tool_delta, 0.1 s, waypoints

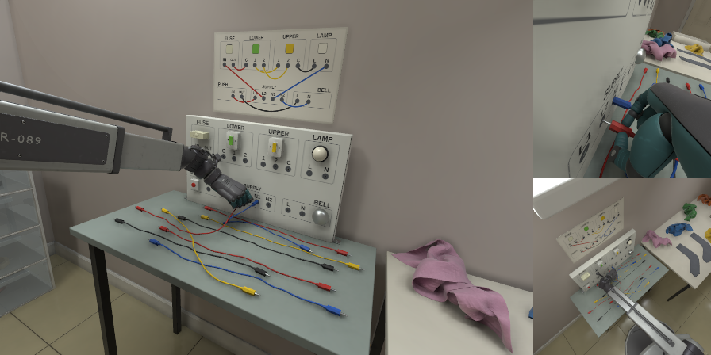R -60 352 796, 26 90 35, 89 -9 -45, 0, tips 17 38 103, 18 61 104, 7 33 74, -8 30 66, -17 31 59. Base. Camera 1191, 2 29 96, 100 -8 0

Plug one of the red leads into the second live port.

R500500500500500500501t501503499i501496499m500499499r499500498l501500501 B500500500
